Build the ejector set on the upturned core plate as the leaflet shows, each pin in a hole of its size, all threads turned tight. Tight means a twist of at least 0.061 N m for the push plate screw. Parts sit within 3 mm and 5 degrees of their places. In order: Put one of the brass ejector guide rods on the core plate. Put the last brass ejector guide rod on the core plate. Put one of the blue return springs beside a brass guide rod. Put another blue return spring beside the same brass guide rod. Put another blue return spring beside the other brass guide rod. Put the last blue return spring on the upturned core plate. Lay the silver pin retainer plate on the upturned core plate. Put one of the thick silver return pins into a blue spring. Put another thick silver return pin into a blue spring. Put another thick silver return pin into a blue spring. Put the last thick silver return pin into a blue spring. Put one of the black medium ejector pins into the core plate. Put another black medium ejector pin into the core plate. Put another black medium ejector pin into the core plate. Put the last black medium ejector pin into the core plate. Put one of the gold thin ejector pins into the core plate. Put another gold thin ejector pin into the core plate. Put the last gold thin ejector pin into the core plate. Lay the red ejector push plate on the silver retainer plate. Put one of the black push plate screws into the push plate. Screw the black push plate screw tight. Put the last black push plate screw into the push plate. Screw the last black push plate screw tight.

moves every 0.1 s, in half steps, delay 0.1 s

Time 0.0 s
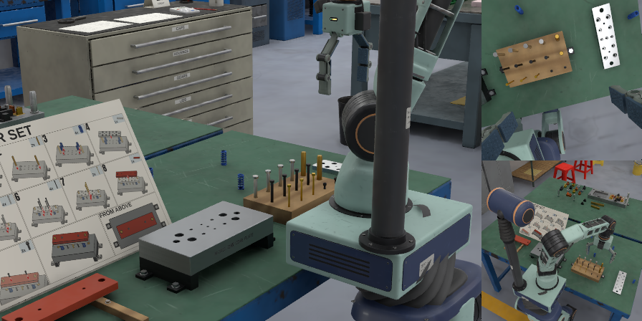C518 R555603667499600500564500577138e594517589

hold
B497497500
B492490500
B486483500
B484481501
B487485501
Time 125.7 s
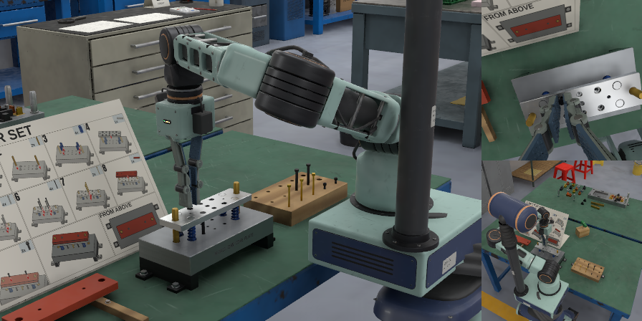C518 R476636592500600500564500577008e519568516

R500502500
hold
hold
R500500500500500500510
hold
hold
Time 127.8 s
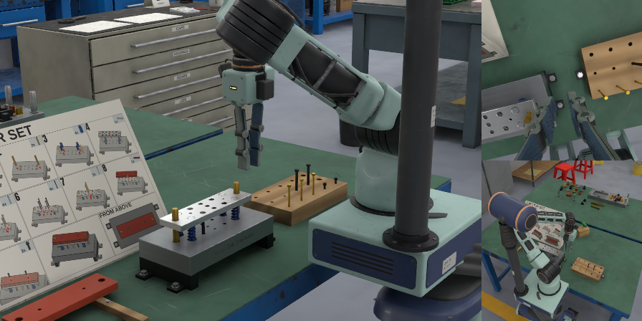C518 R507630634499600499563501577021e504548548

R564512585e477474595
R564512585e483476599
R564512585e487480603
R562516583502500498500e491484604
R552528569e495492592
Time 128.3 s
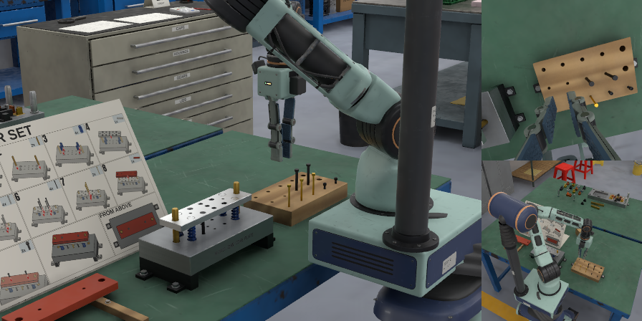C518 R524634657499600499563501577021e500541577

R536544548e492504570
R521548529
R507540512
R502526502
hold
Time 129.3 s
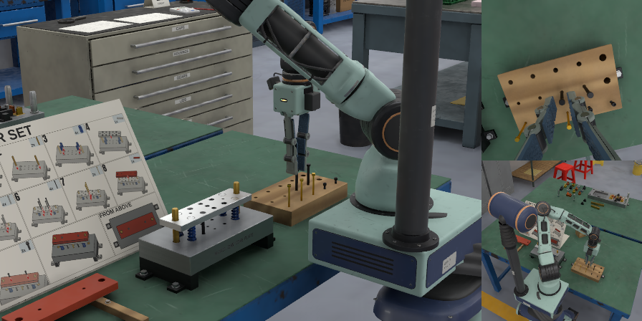C518 R530644664500600500563500577018e498542589

hold
hold
hold
hold
R500494500
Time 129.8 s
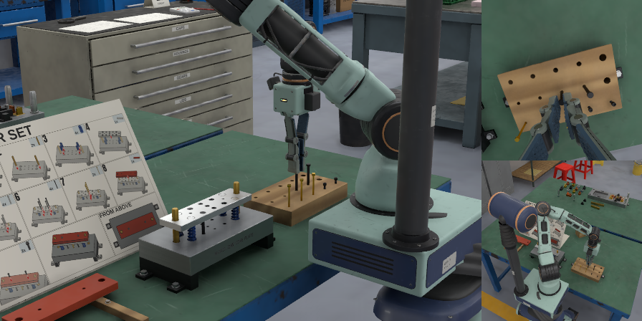C518 R530644664500600500563500577008e498542589

R500482500
R500460500
R498436498e511488477
R491422485e510490460
R482418467e513490441
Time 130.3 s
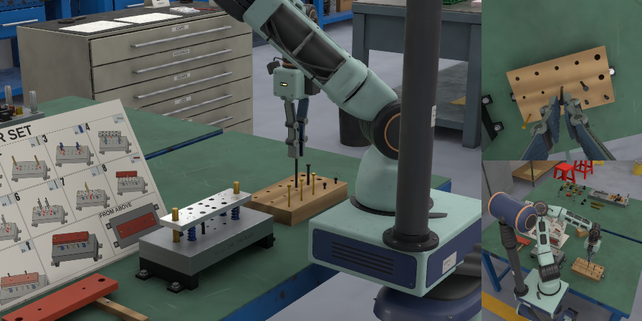C518 R529631663499600501564500577008e501539582

R469428448e512498423
R458450428e507512410
R450466417e505522402
R448474413e509528400
R448480413e515532407
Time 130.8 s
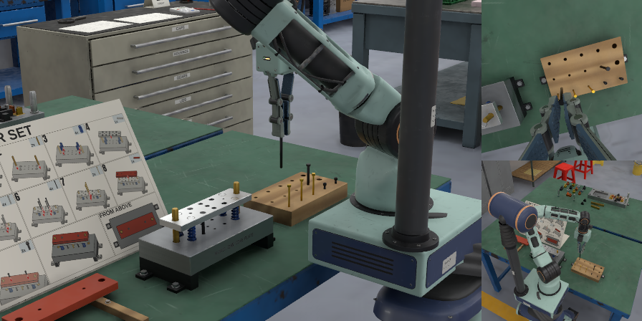C518 R518618644500600501563499577008e503543557

R449480411e519534409
R449480411e523536413
R449480411e526538419
R448480413e530538427
R446480413e535530434
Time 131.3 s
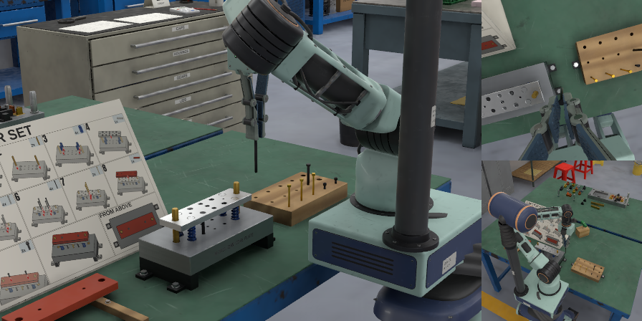C518 R504612620500600501563499577008e510554533

R446480413e555508439
R450480415e571486450
R460492428e564484461
R469512448e538500472
R481526471
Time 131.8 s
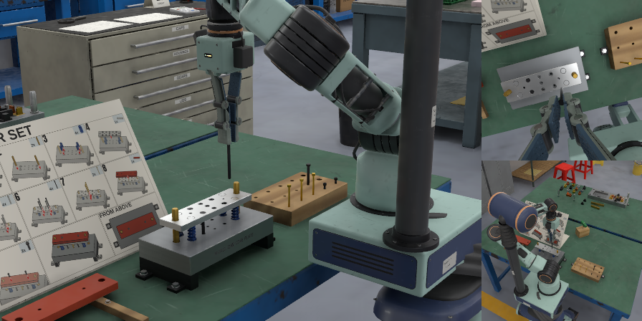C518 R492609600500600500563500577008e524555520

R491530487
R498522496
hold
hold
hold
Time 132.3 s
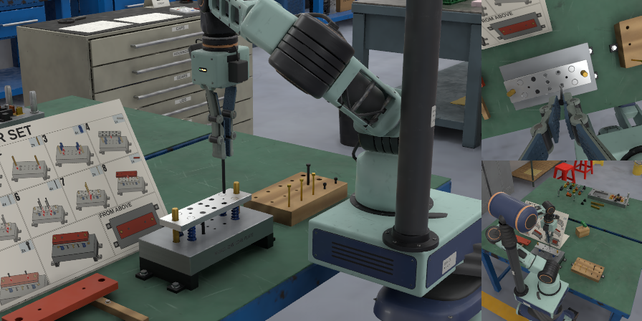C518 R491614599500600500563500577008e524556519

R498512502
R498522502
R500526500
R500526500
R500520500
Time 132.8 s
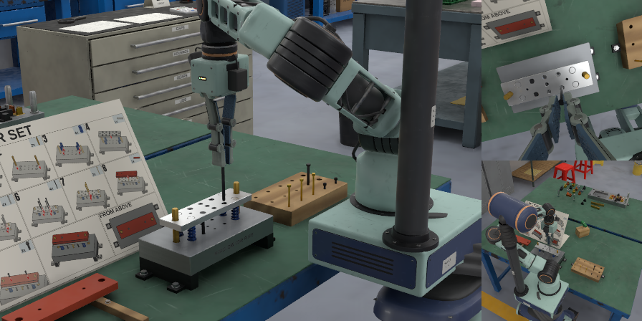C518 R491619599500600500563500577008e524558518

R500514500
hold
hold
hold
R500508500
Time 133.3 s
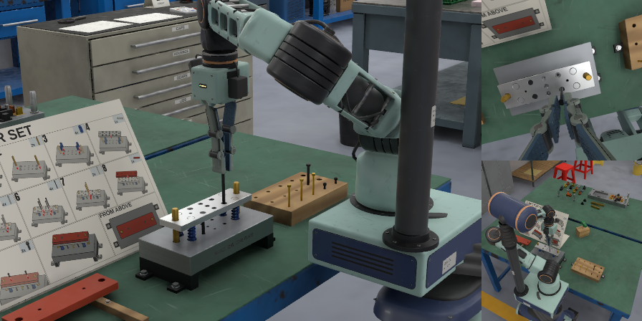C518 R491621599500600500563500577008e524559518

R500520500
R500536500e492518494
R500546502e488524493
R500550502
R500548500
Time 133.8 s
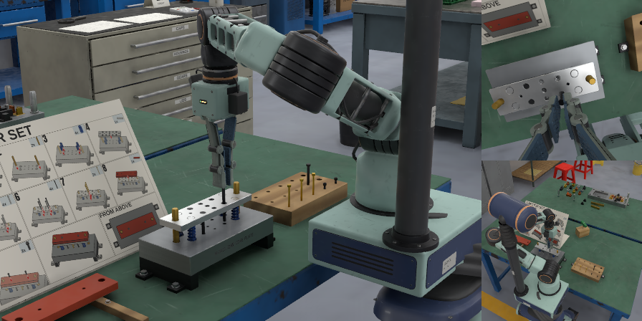C518 R491629599500600500563500577008e522562517

R500536500
R500522500
R500510500
hold
hold
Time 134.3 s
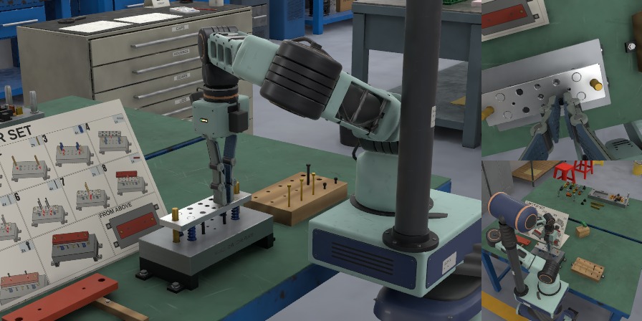C518 R491637599500600500564500577008e521564517

R500500500500500500510
hold
hold
hold
R500498500
R500488500
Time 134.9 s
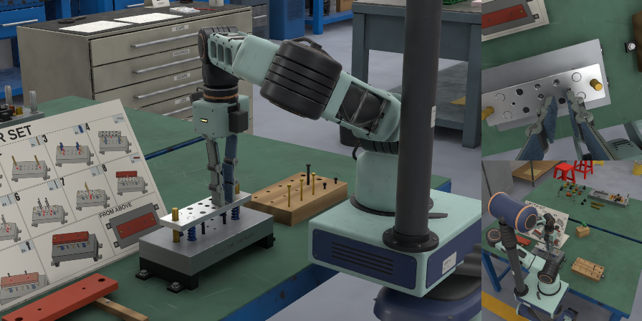C518 R491636599500600500564500577018e521564517

R502476502
R509458515e497484510
R518448533
R533466556
R546492575500500500503
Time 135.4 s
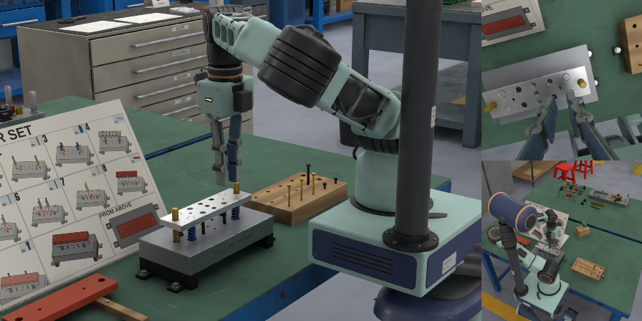C518 R495627606500600500563500577018e519558522

R552508585e455466562
R556512587e452470572
R554514585e458468576
R554514585e462466584
R554516585e465468590
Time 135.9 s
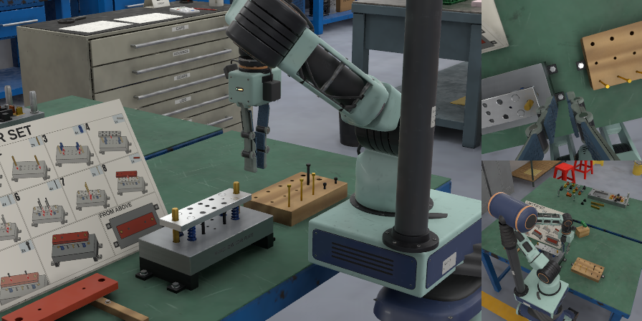C518 R510630629499600499563501577022e508547543

R554516585e471470595
R554514585e477472599
R552514585e483476601
R552514585e489480604
R554514585e492486606
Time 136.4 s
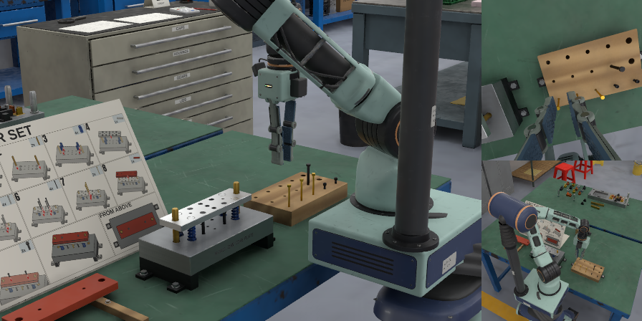C518 R524634652499600499563501577021e502539571

R554514587502500498500e496492606
R552518585e501496604
R543528568e501504588
R530538548e498512568
R515538527
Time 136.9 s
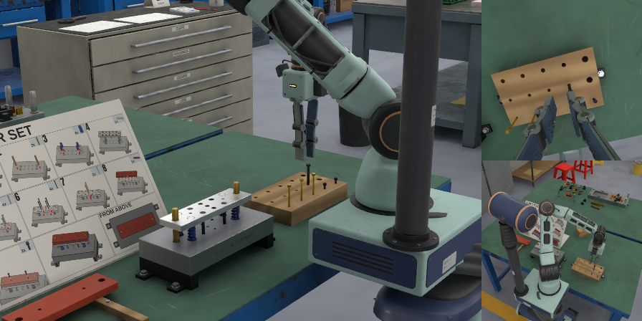C518 R536640672500600499563501577021e502539598

R505528510
R502514500
hold
hold
hold
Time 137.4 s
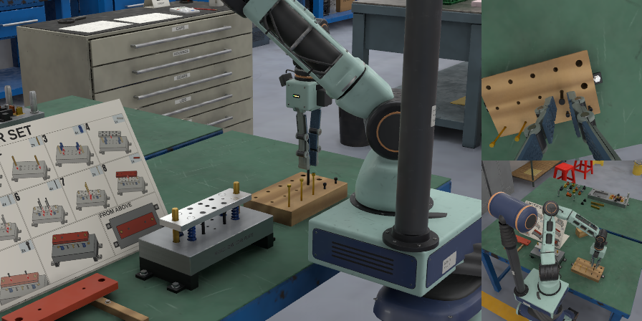C518 R537644673500600500563500577021e502540600

R500500500500500500479
hold
hold
hold
hold
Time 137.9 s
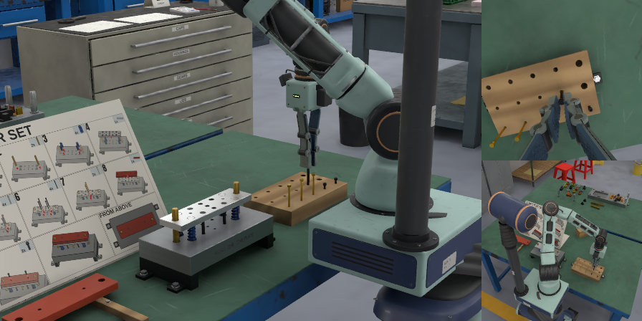C518 R537644673500600500563500577009e502540600

hold
R500492500
R500480500
R498458500
R496430498e511484473
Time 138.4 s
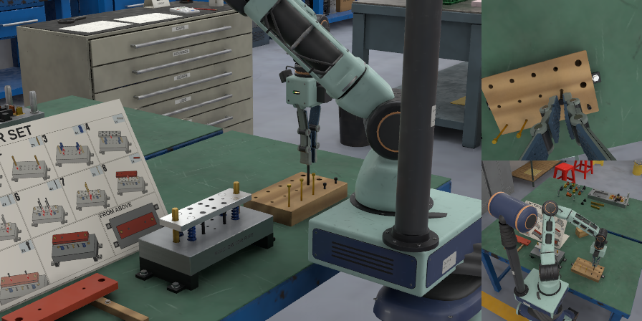C518 R537641673500600500563500577008e502539599

R489414485e510484454
R474412465e508486432
R457430442e502494414
R444456425e497508402
R436474417e493520398
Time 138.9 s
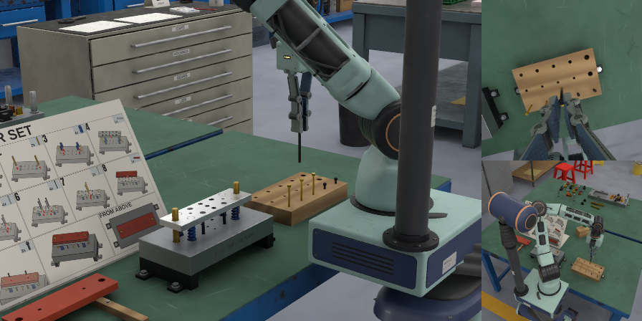C518 R528620661500600501563499577008e504536577

R434482414e497526400
R434484412e501530400
R434484412e507534404
R432484412e513536407
R434486412e517536413
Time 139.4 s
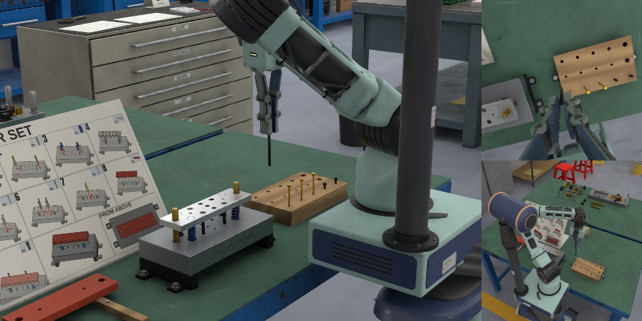C518 R510615638500600501563499577008e505546549

R434486412e520536419
R434484412e524536425
R433484410e528536431
R434484412e533526440
R440492421498500502500e545504452
